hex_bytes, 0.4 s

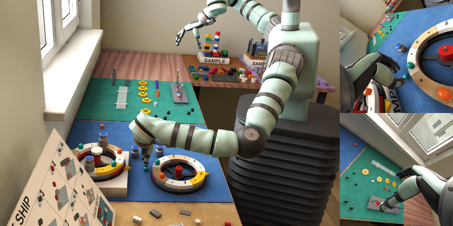R 112 372 1479, 0 100 0, -96 0 26, 81, tips 13 -10 103, 18 89 104, 3 90 105. L -27 633 953, 0 100 1, 8 1 -100, 25, tips 12 -20 104, 18 -59 105, 3 -58 105. Base. Camera 1428, 3 43 90, 100 -8 0

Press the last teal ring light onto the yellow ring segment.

8008008008008008000008008008008008008008008008008007FD880800800800B2880E7EB8008058157FE80D8167FF800800800
